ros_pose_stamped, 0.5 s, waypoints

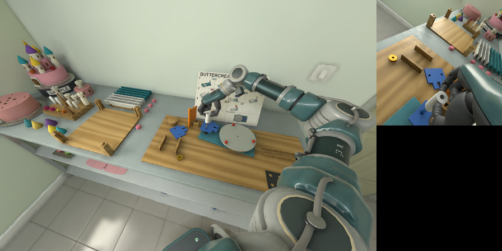R 483 -350 147, -11 12 -99, 54 84 4, 8, tips 18 30 106, 18 62 108, 6 45 63, -10 43 55, -22 41 51. Base. Head -29 46. Camera 123 -45 562, 61 -33 -72, -48 -88 0
pose: {position: {x: 0.4834, y: -0.3502, z: 0.1467}, orientation: {x: -0.282, y: -0.956, z: -0.043, w: 0.070}}
gripper: {position: 0.0082}
thumb: {thumb_x: 0.0177, thumb_y: 0.0304, thumb_z: 0.1064}
index: {index_x: 0.0177, index_y: 0.0622, index_z: 0.1084}
middle: {middle_x: 0.0064, middle_y: 0.0450, middle_z: 0.0627}
ring: {ring_x: -0.0098, ring_y: 0.0431, ring_z: 0.0555}
little: {little_x: -0.0218, little_y: 0.0413, little_z: 0.0507}
base: {forward: 0.0000, left: 0.0000, turn_left: 0.000}
head: {pan: -0.501, tilt: 0.801}

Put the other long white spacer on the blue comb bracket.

pose: {position: {x: 0.4829, y: -0.3493, z: 0.1316}, orientation: {x: -0.281, y: -0.956, z: -0.043, w: 0.069}}
gripper: {position: 0.0000}
thumb: {thumb_x: 0.0167, thumb_y: 0.0373, thumb_z: 0.1025}
index: {index_x: 0.0198, index_y: 0.0521, index_z: 0.1026}
middle: {middle_x: 0.0064, middle_y: 0.0450, middle_z: 0.0626}
ring: {ring_x: -0.0100, ring_y: 0.0434, ring_z: 0.0553}
little: {little_x: -0.0214, little_y: 0.0413, little_z: 0.0507}
head: {pan: -0.499, tilt: 0.801}
